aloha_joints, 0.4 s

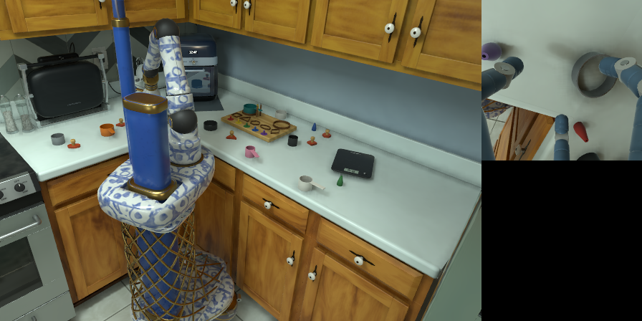R joints -53 17 1 119 -10 26 83, 347 361 89, 24 21 -95, 92 -37 15, 89, tips 0 -53 147, 45 26 147, -46 26 147. Torso joints 580. Base. Camera -1049 -700 795, 81 32 -50, 40 -92 4
[-0.923, 0.300, 0.014, 2.082, -0.170, 0.452, 1.441, 0.63, 0.000, -0.053, 0.147, 0.045, 0.026, 0.147, -0.046, 0.026, 0.147, 0.580, 0.000, 0.000, 0.000]

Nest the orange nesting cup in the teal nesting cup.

[-1.212, 0.386, -0.035, 1.959, -0.261, 0.549, 1.807, 0.63, 0.000, -0.053, 0.147, 0.045, 0.027, 0.147, -0.046, 0.027, 0.147, 0.580, 0.000, 0.000, 0.001]
